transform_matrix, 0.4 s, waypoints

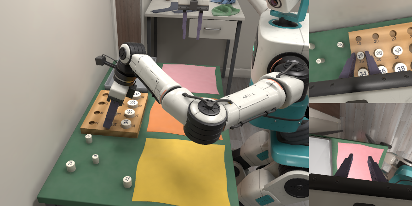R 414 -236 998, -1 9 -100, -98 -18 0, 50. L 570 323 890, 34 6 -94, 18 -98 0, 33. Base. Camera 200 1015 1468, 25 -80 -55, -95 -30 0
right matrix: 0.177 -0.984 -0.012 0.414 -0.980 -0.177 0.088 -0.236 -0.089 -0.004 -0.996 0.998; gripper: 0.050
left matrix: 0.925 0.175 0.336 0.570 0.164 -0.985 0.062 0.323 0.342 -0.002 -0.940 0.890; gripper: 0.033
base: 0.000 0.000 0.000

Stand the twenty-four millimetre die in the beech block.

left matrix: 0.925 0.175 0.337 0.571 0.164 -0.985 0.062 0.325 0.343 -0.002 -0.939 0.909
